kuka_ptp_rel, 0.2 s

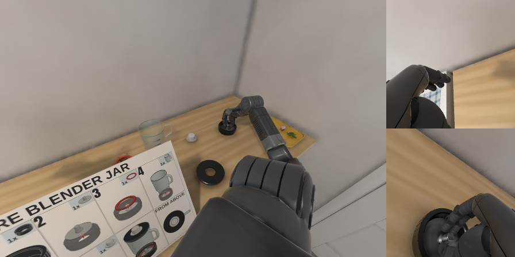R joints -21 45 57 93 51 -75 -6, 260 -691 35, 1 0 -100, 87 -50 1, 17, tips 15 29 124, 24 60 125, 7 62 125, -10 42 57, -22 41 51. L joints 97 29 -79 90 63 -86 60, 563 97 250, 0 0 -100, -100 -1 0, 96, tips 15 12 123, 21 -106 124, 4 -106 125, -13 -107 122, -28 -104 102. Torso joints 354. Base. Head -54 41. Camera 45 -71 555, 45 -61 -66, -80 -59 1

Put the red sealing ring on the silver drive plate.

R: GRIP(28.7)
R: SET_thumb({thumb_x 0.0, thumb_y -1.1, thumb_z 0.0})
R: SET_index({index_x 0.0, index_y 2.8, index_z 0.0})
R: SET_middle({middle_x 0.0, middle_y 1.9, middle_z 0.0})
R: SET_ring({ring_x 0.1, ring_y -1.1, ring_z 4.2})
R: SET_little({little_x 0.8, little_y -1.0, little_z 4.0})
